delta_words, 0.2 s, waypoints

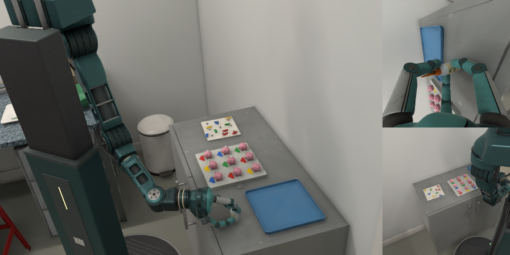R 35 899 904, 82 57 10, -56 75 35, 26, tips 0 -21 152, 18 10 153, -19 11 153. Base. Camera 943, -6 53 84, 99 11 0

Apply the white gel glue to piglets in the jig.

R down 2 tipaway 0 close 2i500500500m500500500 B500500500
